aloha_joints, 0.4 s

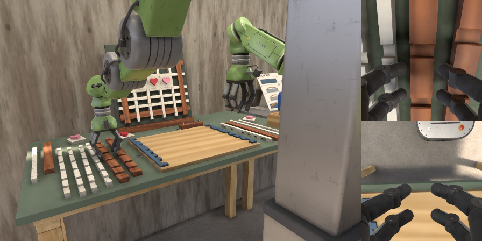R joints -2 -64 96 86 106 164 18, 339 -190 1049, 0 0 -100, 0 100 0, 23, tips 18 -20 146, 18 19 147, -18 19 147, -18 -19 147. L joints 2 35 24 25 148 102 -123, 641 220 875, 0 0 -100, 1 -100 0, 37, tips 18 27 146, 18 -26 147, -18 -26 147, -18 27 147. Torso joints 800. Base. Camera -275 391 1210, 85 -47 -24, -49 -87 -3
[0.039, 0.619, 0.412, 0.442, 2.590, 1.776, -2.149, 0.29, 0.018, 0.027, 0.146, 0.018, -0.026, 0.147, -0.018, -0.026, 0.147, -0.018, 0.027, 0.147, -0.027, -1.112, 1.679, 1.493, 1.851, 2.856, 0.308, 0.18, 0.018, -0.020, 0.146, 0.018, 0.019, 0.147, -0.018, 0.019, 0.147, -0.018, -0.019, 0.147, 0.800, 0.000, 0.000, 0.000]

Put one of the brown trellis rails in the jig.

[0.038, 0.657, 0.345, 0.424, 2.616, 1.714, -2.124, 0.23, 0.018, 0.022, 0.146, 0.018, -0.021, 0.147, -0.018, -0.021, 0.147, -0.018, 0.022, 0.147, -0.028, -1.112, 1.679, 1.493, 1.851, 2.856, 0.308, 0.18, 0.018, -0.020, 0.147, 0.018, 0.019, 0.147, -0.018, 0.019, 0.147, -0.018, -0.019, 0.147, 0.800, 0.000, 0.000, 0.000]
